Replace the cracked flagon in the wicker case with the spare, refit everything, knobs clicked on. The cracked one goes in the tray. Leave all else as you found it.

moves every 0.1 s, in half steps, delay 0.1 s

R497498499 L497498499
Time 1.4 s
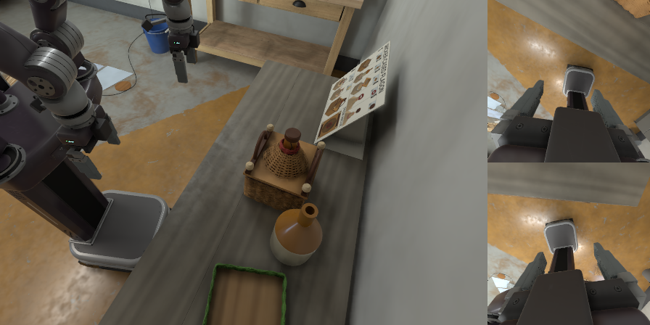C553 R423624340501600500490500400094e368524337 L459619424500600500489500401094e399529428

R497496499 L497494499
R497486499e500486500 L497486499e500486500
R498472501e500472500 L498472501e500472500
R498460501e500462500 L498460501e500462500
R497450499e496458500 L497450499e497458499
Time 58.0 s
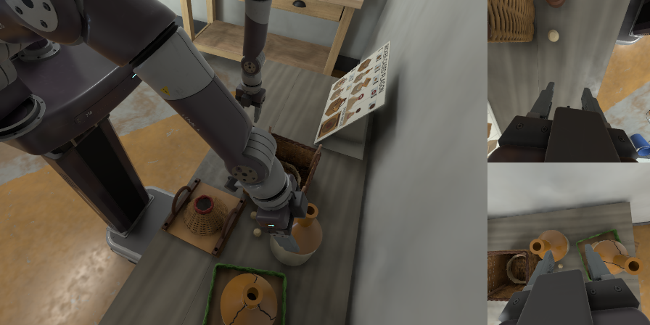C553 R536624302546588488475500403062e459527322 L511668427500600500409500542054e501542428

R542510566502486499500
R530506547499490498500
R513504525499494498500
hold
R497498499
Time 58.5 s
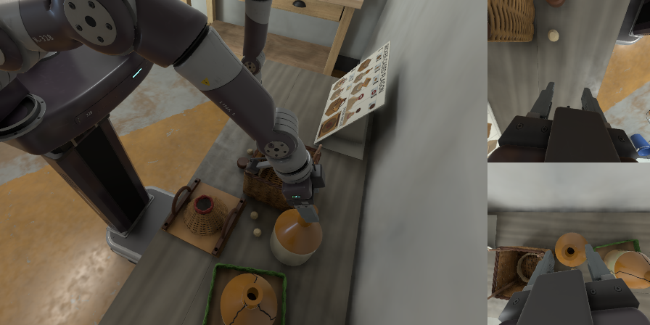C553 R545626315547588492484499401062e463532328 L511668428500600500409500542054e501542428

R496498498502500499500
R497498499
hold
R499500498
R502512496
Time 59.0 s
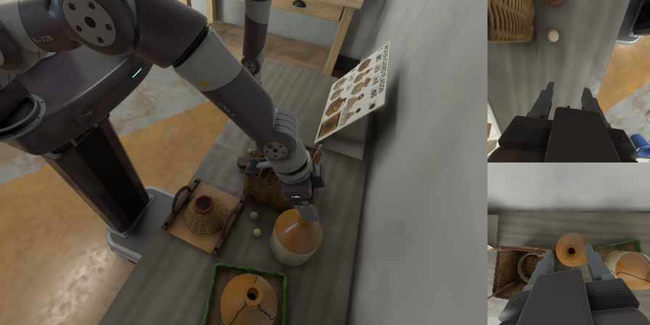C553 R545626315547588493485500401062e463532327 L511668427500600500409500542054e501542428

R507526493
R506530494
R502528496
R499526498
R497526499
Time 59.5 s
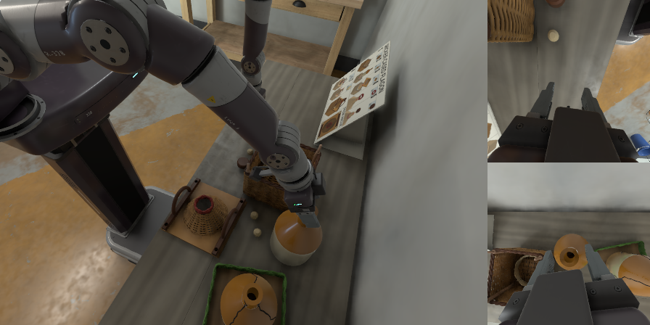C553 R547634314547588493484500401062e465539327 L511668427500600500409500542054e501542428

R497524499
R497522499
R497514499
hold
hold
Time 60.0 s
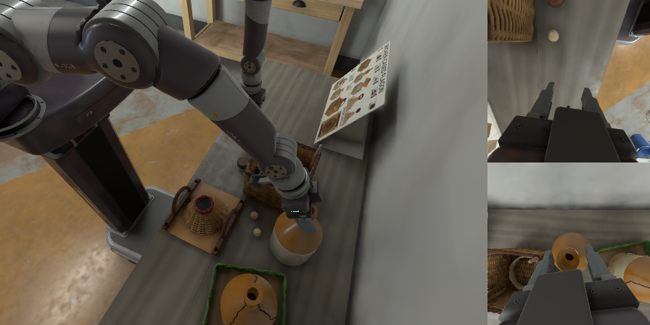C553 R547639314547588493484500401062e466543327 L511668427500600500409500542054e501542428

R496496500500500500460
R497496499500500500460
R497498499500500500460
R497498499500500500463
hold
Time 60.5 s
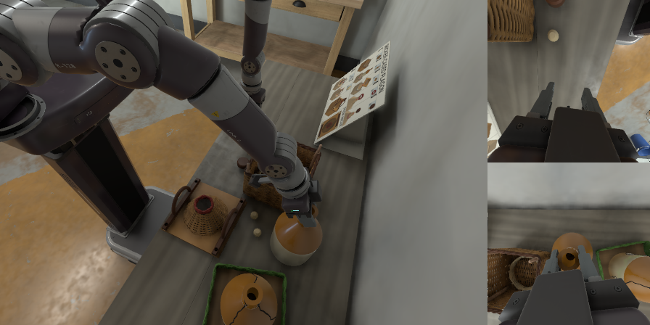C553 R547639314547588493485500401037e466543327 L511668428500600500409500542054e501542428

hold
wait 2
R496498498
R496494498
R494474499
R489446502
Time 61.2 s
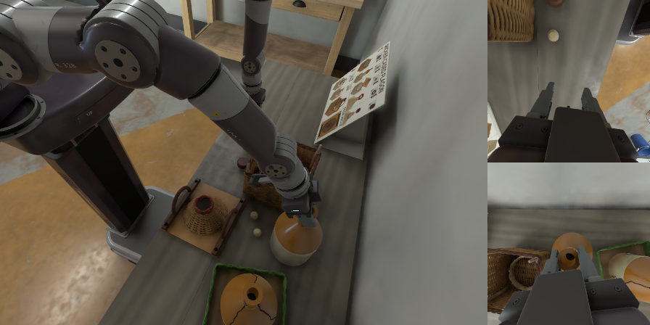C553 R546638314546588493485500401037e466542327 L511668427500600500409500542054e501542428

R479412511
R464386522500498496500
R455380530501494497500
R456384535500494500500
R462390541500494500500
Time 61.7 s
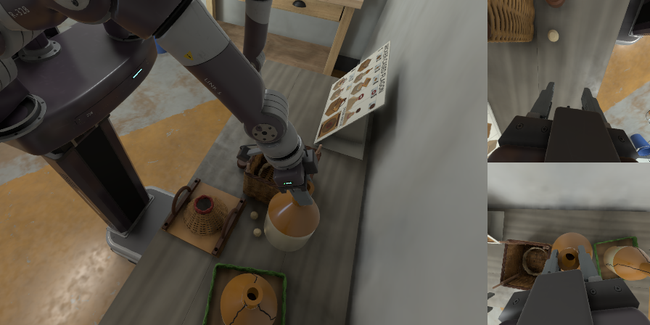C553 R537614320546588494487500401037e456519330 L511668428500600500409500542054e501542428

R470394550501490497500
R478408566503486498500
R485416581500484500500
R500440594501482497500
R518466604501480497500
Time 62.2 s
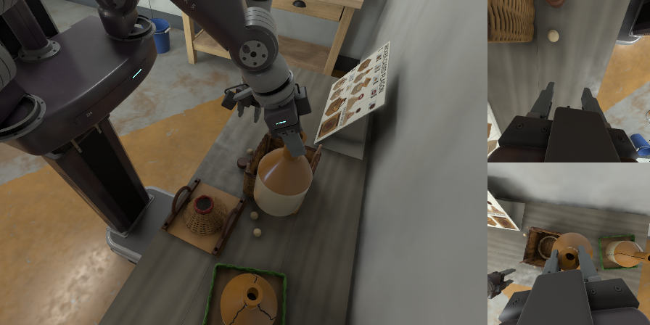C553 R533594341546589501501501400035e446506339 L511668427500600500409500542054e501542428

R529494609501478497500
R532504607501478497500
R527510599502480496500
R518514585501484497500
R508524558499490498500
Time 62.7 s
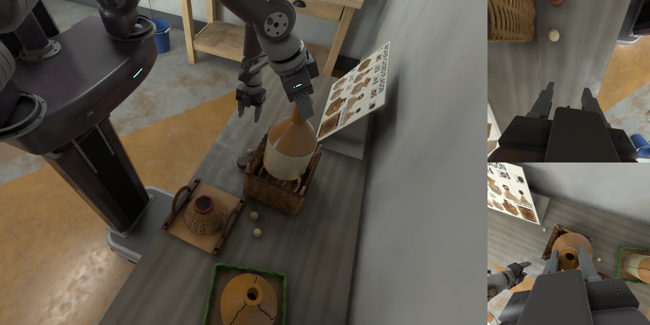C553 R541598365545589509517501401036e453514350 L511668427500600500409500542054e501542428

R501534532499494498500
R497544511
R497552502
R497558499502500499500
R497556499
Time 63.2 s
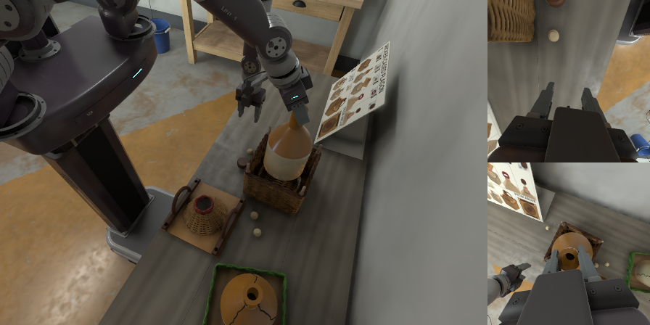C553 R542614370545588510520501402036e458524352 L511668427500600500409500542054e501542428

R494550499
R494542499
R496520498
hold
hold
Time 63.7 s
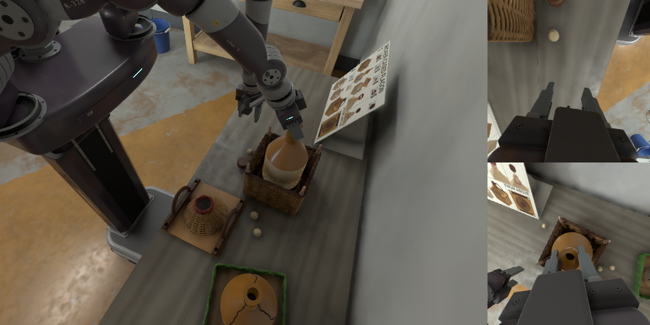C553 R542625370546589510520501402036e461530353 L511668427500600500409500542054e501542428

hold
R496490500
hold
hold
R494490499
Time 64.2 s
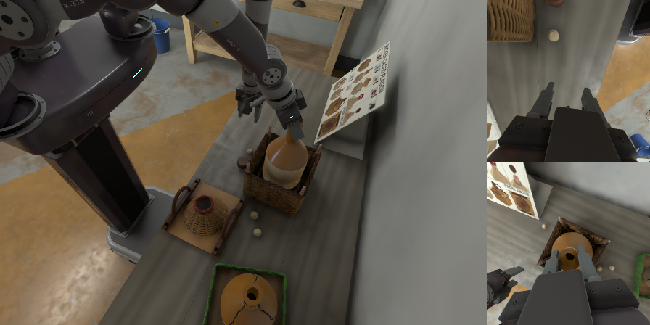C553 R542625370546588510520501402036e461530353 L511668427500600500409500542054e501542428

hold
hold
hold
R493502500
R492514503498500501500
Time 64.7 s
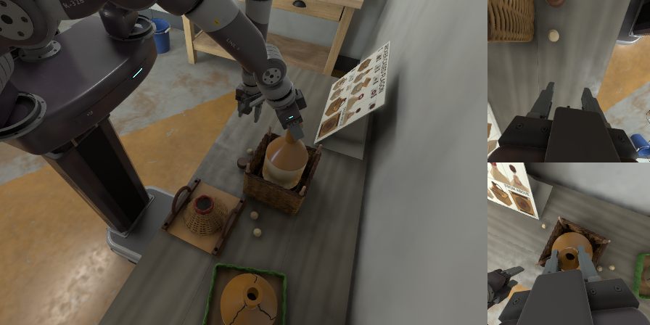C553 R541626370546588510520501402036e461530353 L511668427500600500409500542054e501542428

R491520501
R494516502
R494516502
R493516497500500500500
R496514498
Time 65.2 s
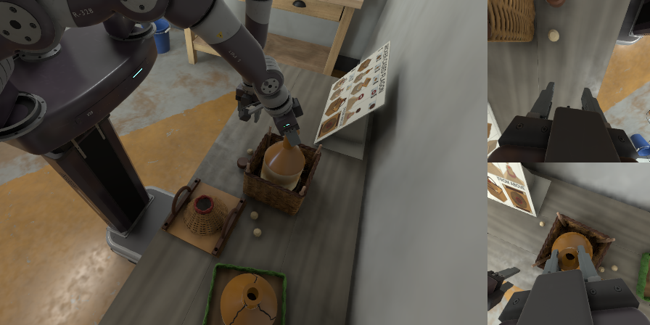C553 R541633370545589509520500402036e463535354 L511668427500600500409500542054e501542428

R494514499
hold
R494494499
hold
hold
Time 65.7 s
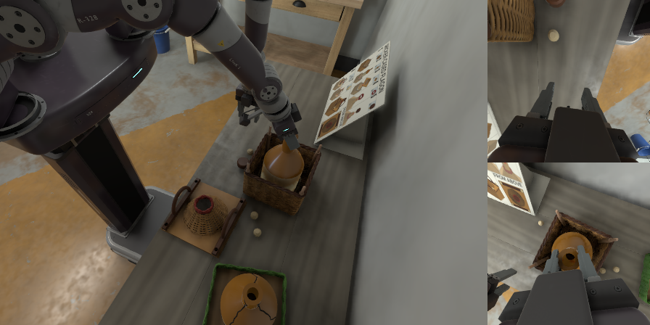C553 R541635370545589510520500402035e463537354 L511668428500600500409500542054e501542428

R497500499500500500527
hold
hold
hold
hold
hold
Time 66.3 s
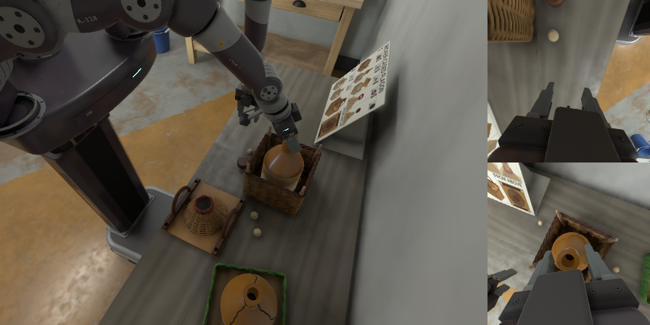C553 R541636370545589509520500402062e464538354 L511668427500600500409500542054e501542428

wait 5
R496498498
hold
hold
hold
R500478500500498500500 L490500488
R502458503497492502500 L484502475
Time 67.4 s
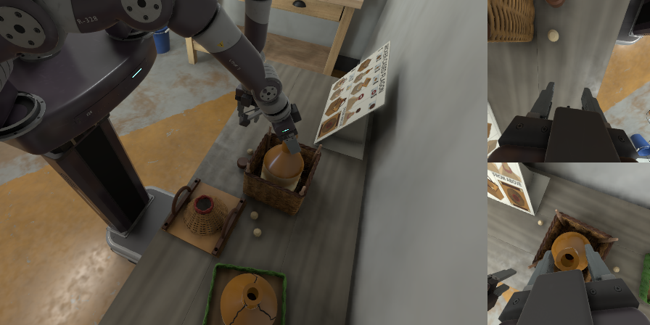C553 R541634370545589510521500402062e463537354 L510668427500600500409500542054e501542427

R505444504490482504500 L480504461500498500500
R506442501487474506500 L472506452
R496450490485470507500 L469508444502498499500
R481462474484470508500 L467510440
R461482454482472509500 L467510440
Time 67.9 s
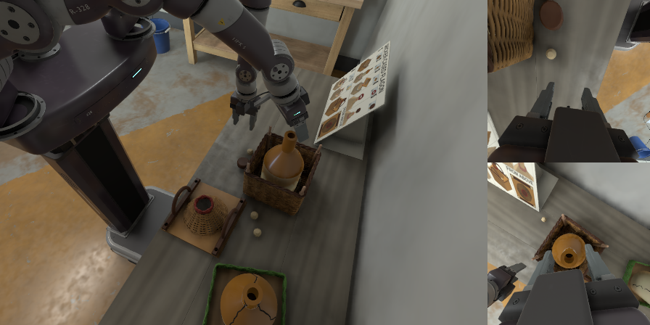C553 R541622370539592509540492409062e461530353 L505670415500600500409500541054e500544415

R443498436483474511500 L469508439
R433514427486478509500 L470508441
R428524423489482509500e492482479 L470508441e473512446
R426532424489486509500e491480468 L472508440500502500500
R426534424489488509500e493484467 L472508440
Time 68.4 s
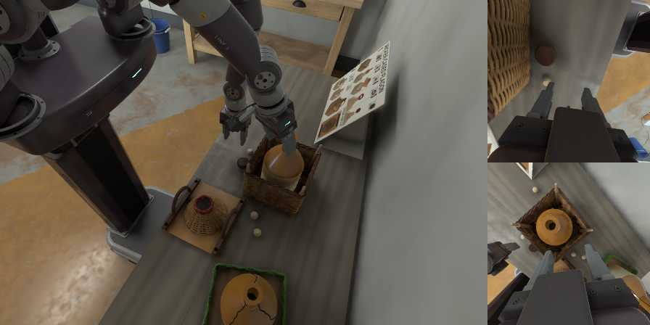C553 R524626350529596503560484421062e457522344 L496674397500600501409499541054e494547399

R426538424492488510500e497492462 L471508438497502499500
R424544428492488510500e499502461 L471510438
R422546433492486510500e499504465 L472508440
R422548436492486510500e502510466 L472508440500502500500
R422552440493486511500e505516464 L472508440
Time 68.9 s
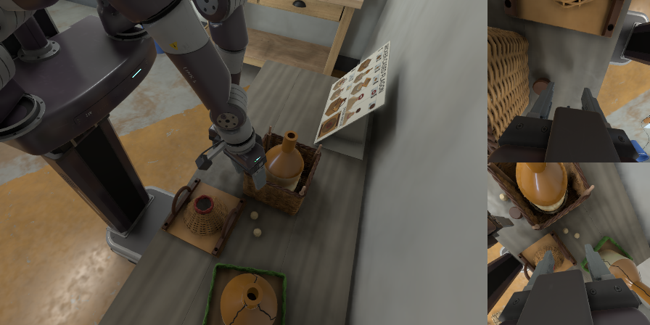C553 R507636333522598500570484430062e457521335 L489676383500600500409500542054e487550383

R421554446493486511500 L473508442
R421558453496484512500 L475508445
R421562457496484512492 L476508451
R422564462496484509500 L483506461498498501500
R422566466499484510500 L487504475
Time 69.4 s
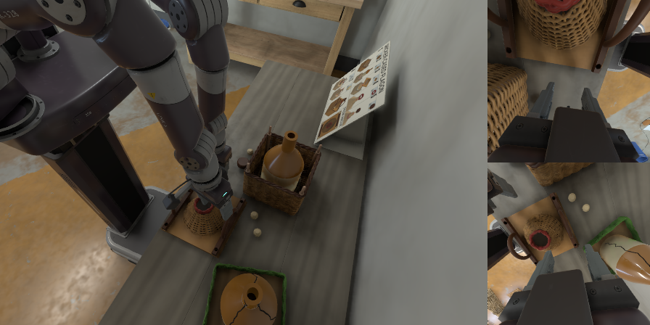C553 R486652320512599498580489441054e459530325 L482679368500600501409500542054e478552372

R425568474499482510500 L494500487
R425570479499482510500
R426570480501484509500
R428568484501486509500
R441558490500488507500
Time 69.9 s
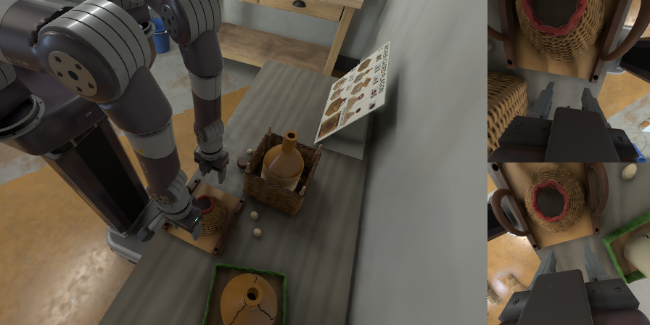C553 R464674313502600500590498456054e460546315 L481679365500600500409500542054e477553371

R458542493500492504500
R477520498499496503500
Re514506491
hold
R498498501
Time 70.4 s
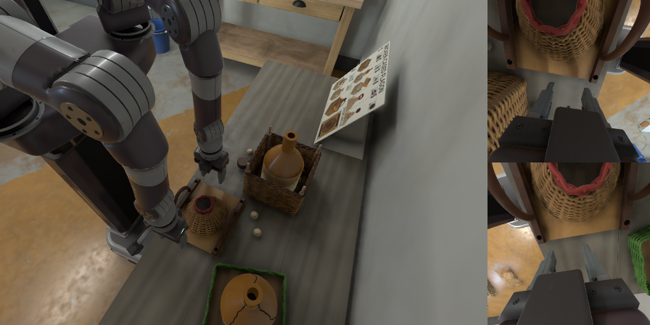C553 R458680312500600500592500460054e461552312 L481679366500600500409500542054e477553371

R498498501
hold
hold
hold
R499498503
R500498504 L499500503
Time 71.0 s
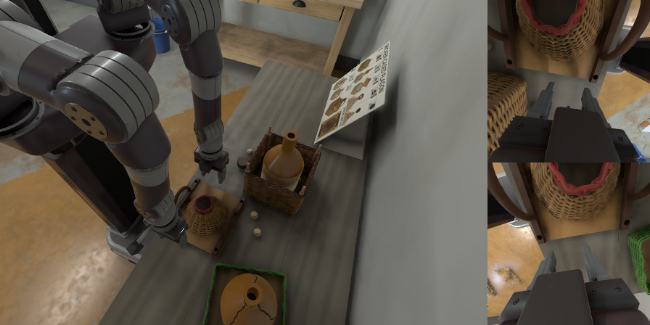C553 R459680312500600500592500460054e461552312 L481679365500600500409499542054e477553371

hold
hold
hold
R500516500 L501514502
R502532499 L503532501
R502538499 L504538502500502500500
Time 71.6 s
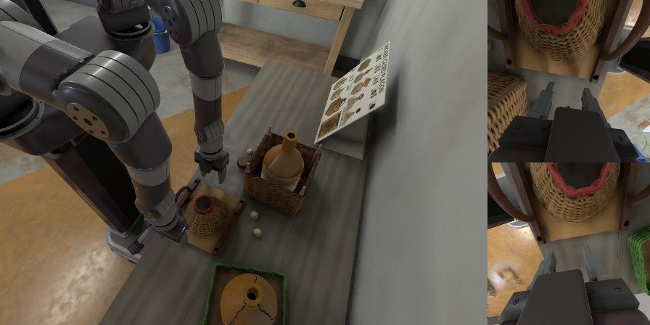C553 R459682312500600500592500460054e462556312 L482681366499600500409499542054e478556371

R502534499 L503534501
R500530500 L501528502
R499522503 L498520501
R499510506 L496510498
R501502509 L496504493
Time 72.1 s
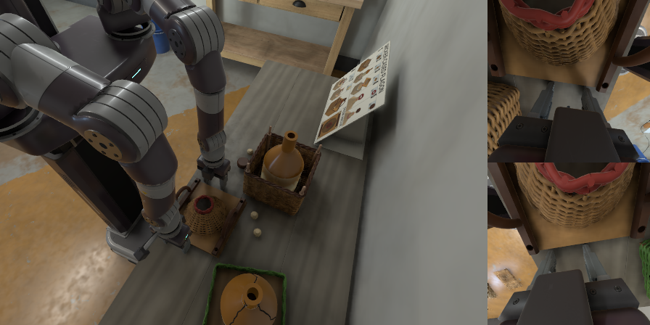C553 R459690312499600500592500460054e462563312 L482690365499600500410499543054e478563371

R504500510 L495500492
R504498510502498499500 L496496493
R504490510 L496488493
R504478510 L497478492
R504468510 L497468492
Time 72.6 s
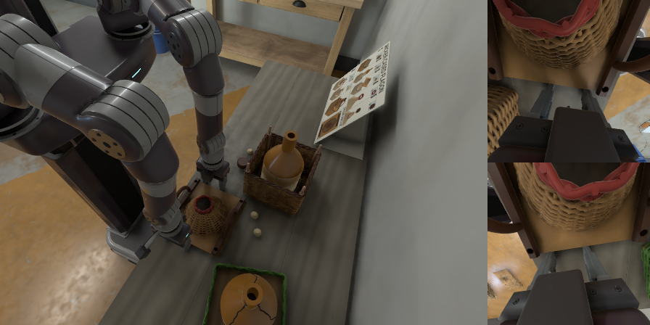C553 R460689313499600500591501459054e462561313 L482688364499600502409498542055e477562370

R504466510 L496466493
R504478510 L496476493
R504490510502498496500
hold
hold
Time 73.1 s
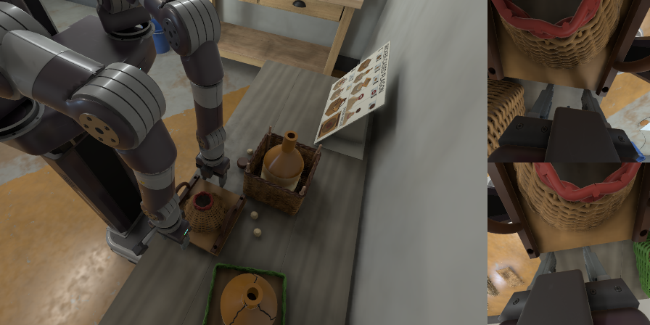C553 R459684313498600499591501459054e462557313 L482684364498600502409498542055e477558371

R507482512 L498480497
R510466512 L499464498
R510458512e501478502 L499456498e494460506
R509458514 L499458498e489462509
R509456514 L499458498
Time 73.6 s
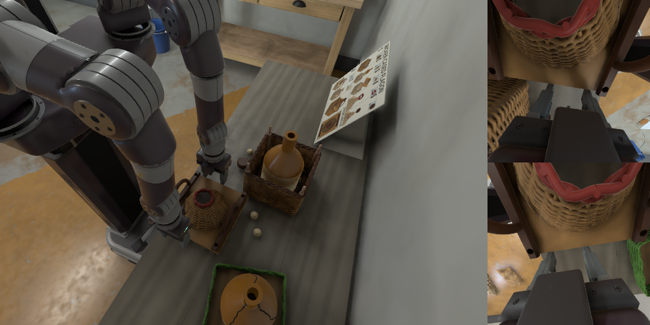C553 R461678313499600499591501459054e462550314 L483677365499600502409498542055e475551373

R507458512 L498458497
R509458511 L500458496
R509458511 L500458496
R509458511 L501458494
R508458509 L502458492
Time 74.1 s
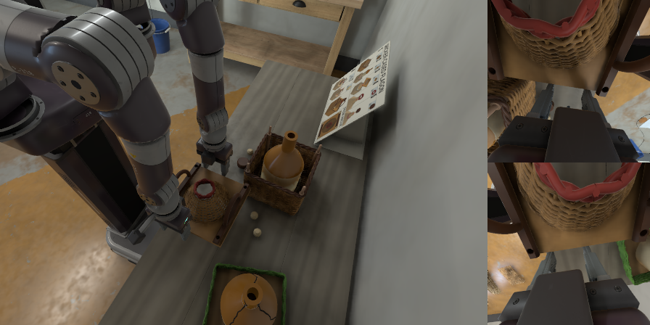C553 R462668315499600499591500460054e460539316 L484667366499600502409499542055e476540375

R508458509 L504456491
R509458511 L505456492
R509458511 L507456493
R511458510 L507456493
R510460512e482466516 L507456493e496480505
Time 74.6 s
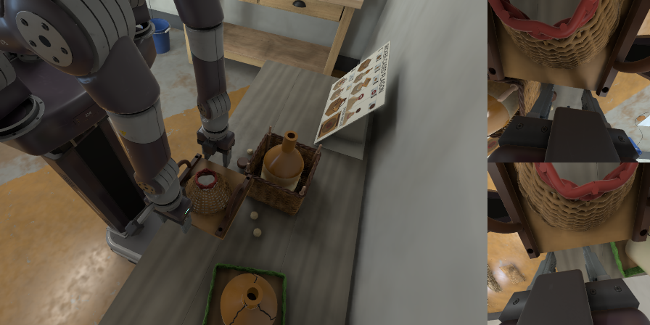C553 R464657316499600500592501460054e457529318 L486656367500600502409499541055e475531378

R509462514 L506458494
R509462518e499482510 L507456496e486468523
R512462519 L511458498
R519460519 L513458499
R523456518 L514456500
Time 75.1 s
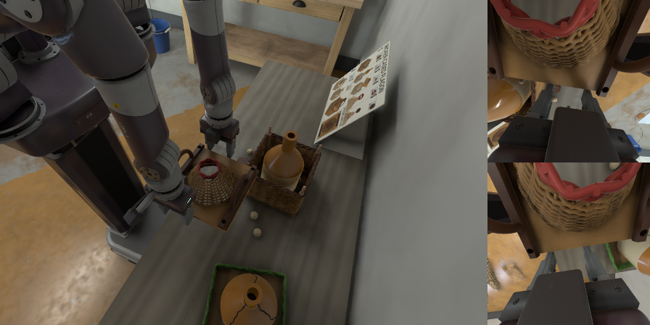C553 R467647317500600500591500459055e453520322 L489646369500600502409499542055e473522384

R524458520 L517458501
R524458520 L517460501
R527460521 L519460504
R529462524 L522460505
R533462526 L526462507
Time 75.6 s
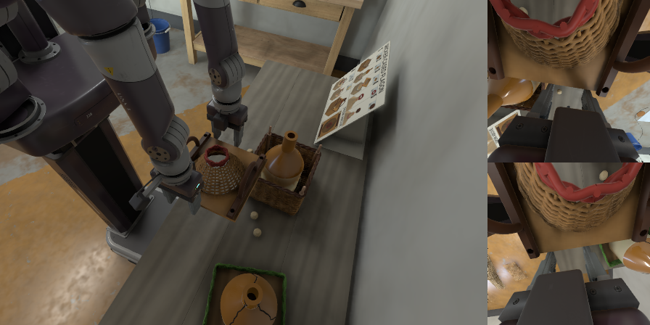C553 R473636320499600499591501459054e450513326 L495635372500600502409499542055e472515390

R536462527 L529464508
R538464530 L531464511
R541466531 L535466514
R545470533 L537470514
R550472535 L543472516
